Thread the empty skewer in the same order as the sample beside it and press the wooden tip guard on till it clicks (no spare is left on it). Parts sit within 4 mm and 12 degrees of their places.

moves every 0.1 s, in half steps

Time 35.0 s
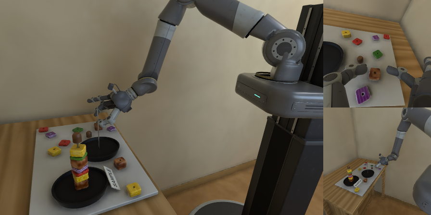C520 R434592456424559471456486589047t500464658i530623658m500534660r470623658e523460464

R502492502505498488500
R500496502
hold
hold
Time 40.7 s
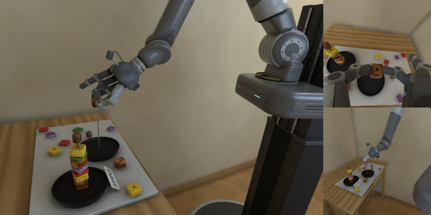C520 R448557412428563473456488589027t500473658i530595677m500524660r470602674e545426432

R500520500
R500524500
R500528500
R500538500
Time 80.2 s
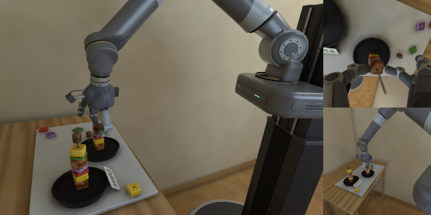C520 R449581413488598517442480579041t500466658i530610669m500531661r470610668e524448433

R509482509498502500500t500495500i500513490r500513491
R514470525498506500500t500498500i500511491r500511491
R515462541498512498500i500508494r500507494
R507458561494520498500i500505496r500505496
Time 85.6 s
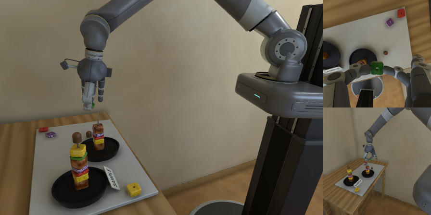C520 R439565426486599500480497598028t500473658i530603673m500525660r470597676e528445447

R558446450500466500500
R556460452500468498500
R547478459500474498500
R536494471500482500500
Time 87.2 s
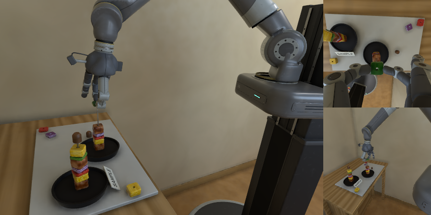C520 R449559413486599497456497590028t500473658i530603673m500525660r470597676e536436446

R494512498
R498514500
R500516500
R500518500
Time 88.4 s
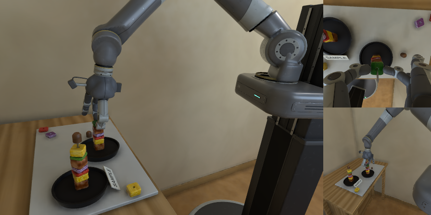C520 R449577413486599497456497590028t500473658i530603673m500525660r470597676e527445445

R502502500
hold
hold
R500500500t500504499i500504498m500494498
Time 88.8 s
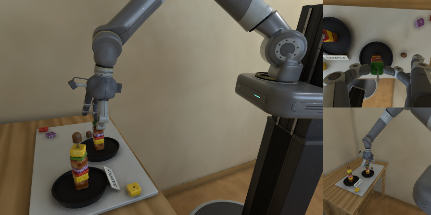C520 R449577413486599497456497590028t500473658i530603673m500525660r470597676e527445445

R500502500t500501499i500501499m500498499
Rt500499500i500499500m500501500
R500502500t500498500i500499501m500502500
Rt500496500m500503500
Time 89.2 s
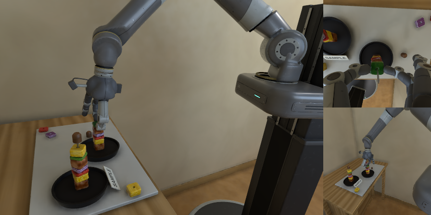C520 R449578413486599497456497590032t500471658i530604673m500527660r470597676e527445445

R500498502t500495501m500504500
R506492504t500492500i500510494m500507500r500513492
R515486507500498502500t500494500i500511492r500516490
R528476506497496508500i500510493r500516490
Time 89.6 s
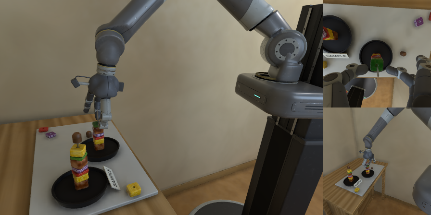C520 R451576414485599497455496589045t500465658i530612667m500533660r470609669e529443446

R536470501495494514500i500512491r500515489
R537466491492492519500i500511491r500512491
R534466480490488523500r500510492
R528466470490486527500i500504496
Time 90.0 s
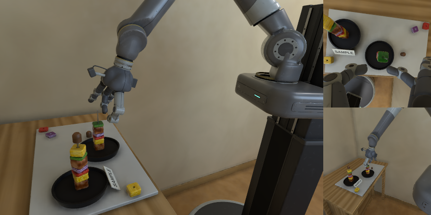C520 R458568411470595489450494586047t500464658i530621660m500534660r470623658e540432447

R521468461488484527500i500504496
R514470453488484527500
R506472446488482527500
R499474434488482529500
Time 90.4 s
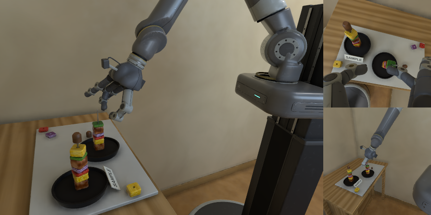C520 R460561399453585476440489580047t500464658i530621660m500534660r470624657e548425442

R494478427488482527500
R496490423488484525500
R499506428486490523500
R509526431487496519500
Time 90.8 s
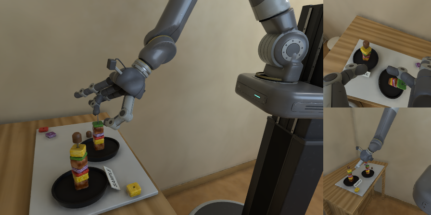C520 R459560383441572463435485575047t500464658i530621660m500534660r470624657e547424427

R523542434489500517500
R539556441491504515500
R552566448491508513500
R563568457491512511500
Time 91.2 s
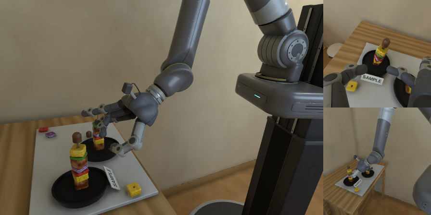C520 R469573370433563461440484578047t500464658i530621660m500534660r470624657e539433413

R569566463493514512500
R568564471495514510500e463566429
R562562477497512508500
R545556483498510506500
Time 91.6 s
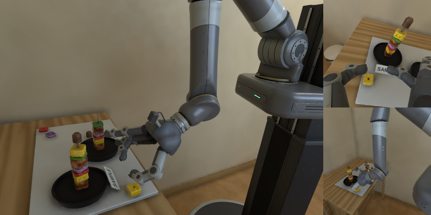C520 R483587364426558466448483584047t500464658i530621660m500534660r470624657e531447399

R527546490
R512528497498504500500
R504510498
R502502498500500500500
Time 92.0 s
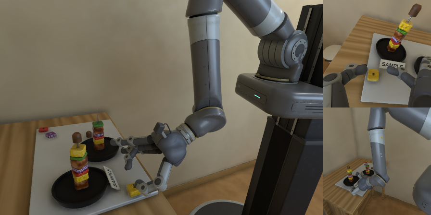C520 R485592363424557467451483585047t500464658i530621660m500534660r470624657e527454394

hold
hold
hold
hold
R500512502
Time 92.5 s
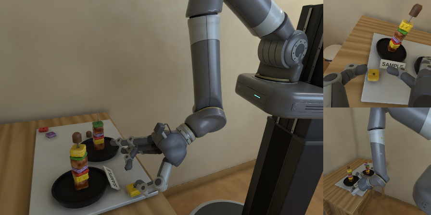C520 R485592363424557467450483585047t500464658i530621660m500534660r470624657e527455394

R500526502
R500540500
R500548500498500500500
R500534500
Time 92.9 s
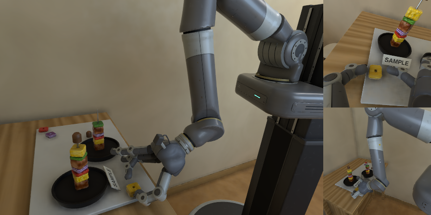C520 R485601363425557467450484585047t500464658i530621660m500534660r470624657e523463393

R500514502
hold
R500500500
hold
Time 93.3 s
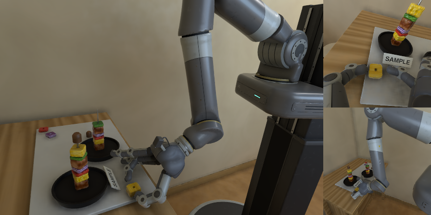C520 R485602363424556467450484585047t500464658i530621660m500534660r470624657e522465393

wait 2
Rt500507500i500504497m500492500
Rt500511500m500488500
Rm500488500
Rt500501500m500499499
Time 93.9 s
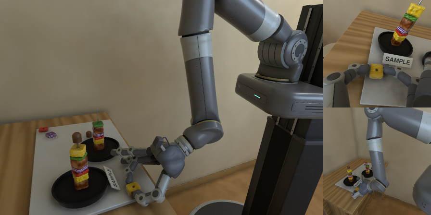C520 R485602363424556467450484585030t500471658i530624658m500525661r470624657e522465393

Rt500501499i500498501m500498498r500498502
Rt500502498i500493506m500495496r500493506
Rt500504498i500493506m500493497
Ri500492506r500492506
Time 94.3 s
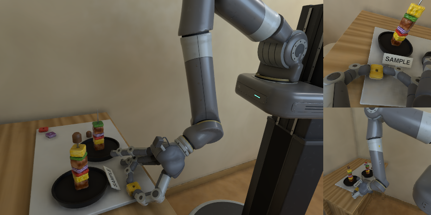C520 R485602363424557467450484585029t500472657i530619661m500525659r470619662e522465393

R500492502t500504499i500492506m500494499r500492506
R498476502t500505499i500492506r500492506
R487456507502498502500i500492505m500494498r500492505
R473438514502498504500t500505498i500492505m500493497r500492505e527438518
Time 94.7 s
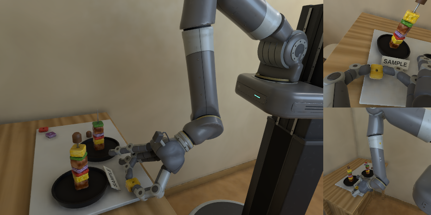C520 R484596364424556467450483585028t500472658i530610668m500524660r470610668e524460395

R460428523502496504500t500505498i500492505m500492497r500492505e532430529
R448422528502496506500i500492505r500492505
R443418534504496506500i500492504r500493504
R445416534504494506500i500496502
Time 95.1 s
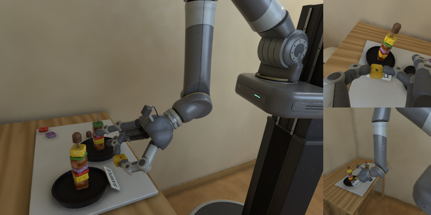C520 R473580370423554465448480583028t500473658i530600674m500524660r470601674e531444402

R449416536504496506500i500497501
R451420542502498506500i500497501r500498501
R450430552502502504500
R447444564500504500500
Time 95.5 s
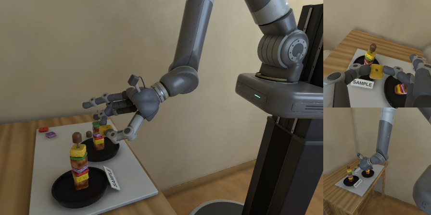C520 R462562379421551465448476582028t500473658i530596676m500524660r470598675e540432413

R446458574498506498500e521476544
R445472584496508496500e511486543
R449480586496510494500e505490542
R451482585497510492500e505492542
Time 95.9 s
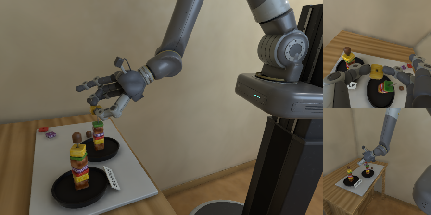C520 R451555397421553469452479585028t500473658i530595676m500524660r470598675e543428423

R460488575497510492500
R469498560496508494500
R479504539
R489506517500502500500
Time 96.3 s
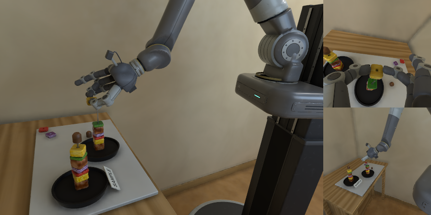C520 R443555410422556471456484588028t500473658i530595676m500524660r470598675e543428430

hold
R500500500500502500500
hold
hold
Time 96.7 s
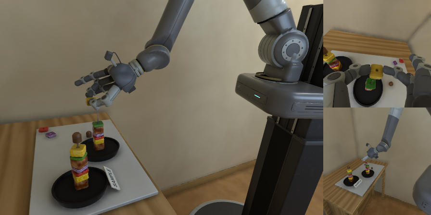C520 R443555411422556472457484589028t500473658i530595676m500524660r470598675e542428430

hold
hold
R508500501
R514502503
R518504505
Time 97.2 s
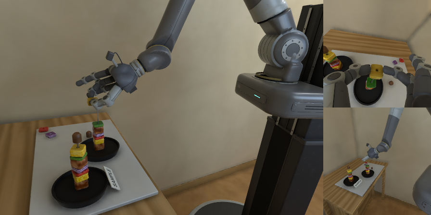C520 R444555411422556472457484589028t500473658i530595676m500524660r470598675e543428430

R517506507
R512508505
R506512502
R502516502
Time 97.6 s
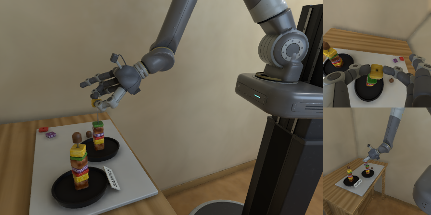C520 R447557412422556472457484589028t500473658i530595676m500524660r470598675e542428430

R502518502i500499500m500493498r500499500
R500518500
R500518498
R500524500r500498501
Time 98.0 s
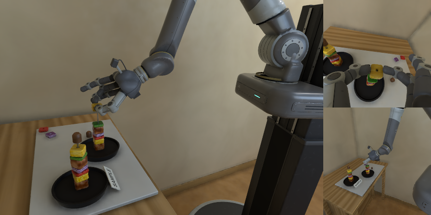C520 R447561412422556472457484589028t500473658i530594676m500524660r470597676e539431430

R500530500
R500536500
R502542500e470530494
R500534500e475526492
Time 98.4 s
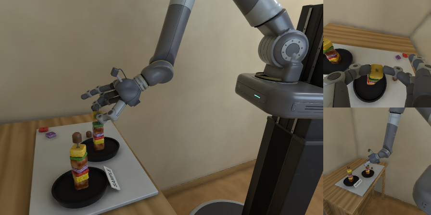C520 R447569412422556472457484589028t500473658i530594676m500524660r470595676e533437430

R500522500
R500510500
hold
hold
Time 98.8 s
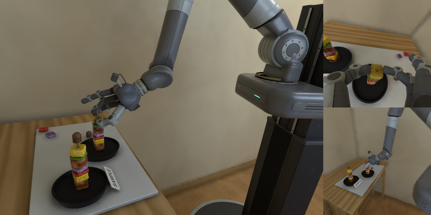C520 R447572412422556472457484589028t500473658i530594676m500524660r470595677e531439430

R502500500t500504498m500495498
R502502500t500501499m500498499
R500502500t500499500m500501500
Rt500498500m500502500
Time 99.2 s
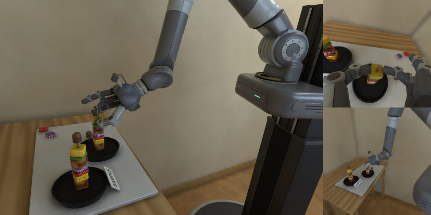C520 R447572412422556472457484589029t500472658i530594676m500525660r470595677e531439430

Rt500496500m500503500
R500498500t500495501m500504500
R494492496t500492501i500514493m500508500r500514492
R485488493500502498500t500494500i500520489r500522487
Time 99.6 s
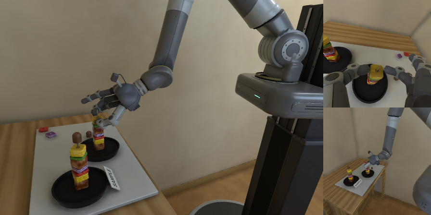C520 R447572412422556472457484589039t500467658i530597675m500530660r470597675e531439430

R473484492500506494500r500523486
R462480495501510490500i500515490r500516489
R459482507501518484500i500512491r500510492
R460490519502522478500i500510492
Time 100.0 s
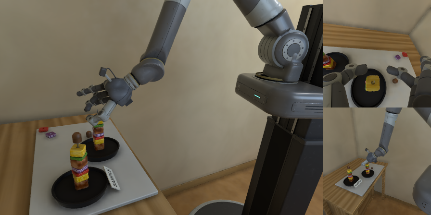C520 R439568412424562479463487592047t500464658i530618662m500534660r470621660e534436427

R466496527500524476500r500503497
R469504536500526474500r500502498
R475512540502528474500
R479518541502526474500i500501499r500504497
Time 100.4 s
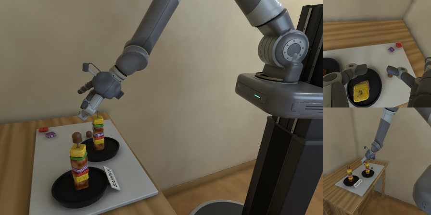C520 R433570420435575493480492598047t500464658i530624658m500534660r470622660e534436425

R485522541502526474500
R488526547500526472500r500502498
R493532544500524472500
R497536542500524474500
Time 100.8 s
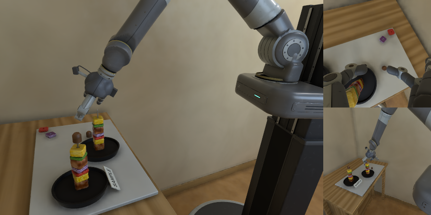C520 R430576429451587503497495600047t500464658i530624657m500534660r470625657e529441426

R499536538498524474500
R499536534498524474500
R498538528498524476500e467546506
R498542520498522478500
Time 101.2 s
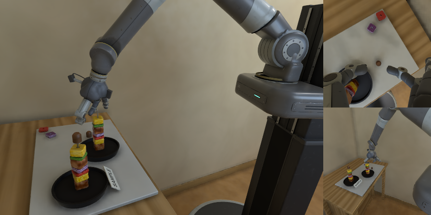C520 R430584437470595509515495599047t500464658i530624657m500534660r470625657e522450428

R501544516499516482500
R501544512499510488500
R502530506498506494500
R500512502
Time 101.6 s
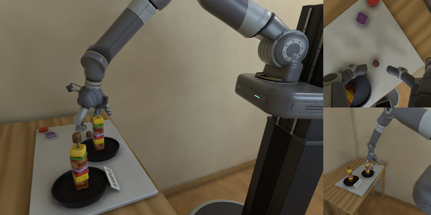C520 R431593439481598510523495597047t500464658i530624657m500534660r470625657e517459428

hold
hold
hold
hold
hold
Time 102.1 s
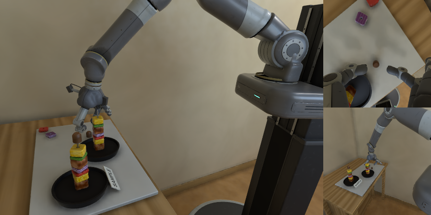C520 R431593439481598510524495597047t500464658i530624657m500534660r470625657e517459428

R500514500t500504500m500495499
R502528502
R502544502m500496500
R500548502m500499500
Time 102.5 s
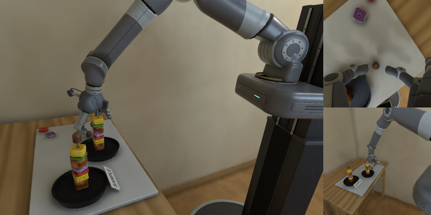C520 R431599440481598510524495597040t500467658i530624657m500530660r470625657e515463428

R500536500t500504499i500498502m500497499r500497502
R500514500500500500500t500501500i500501500m500499500r500500499
Rr500501499
hold
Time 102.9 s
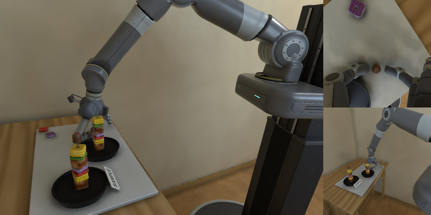C520 R431603440481598510524495597037t500469657i530625657m500529660r470624657e513466428

hold
Rt500504500i500501499m500496500
Rt500505500m500495500
hold
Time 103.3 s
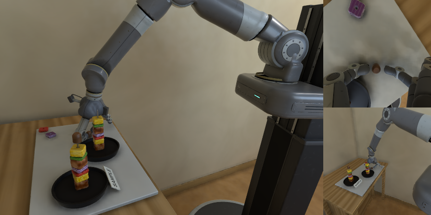C520 R431603440481598510524495597032t500471658i530623658m500526660r470625656e514466428

Rt500504500m500495500
Rm500495500
Rt500502500m500495500
Rt500503500m500495500
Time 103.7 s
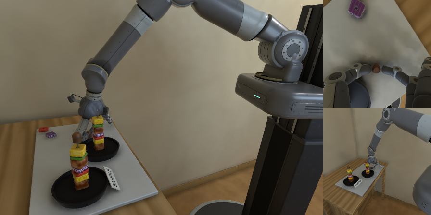C520 R431603440481598510524495597023t500474658i530623658m500521660r470625656e514466428

Rt500504500m500495500
Rt500504500m500495500
Rt500502498i500501499m500496498r500499501
Rt500508495i500498501m500486492r500494505
Rt500514491i500495504m500477485r500493506
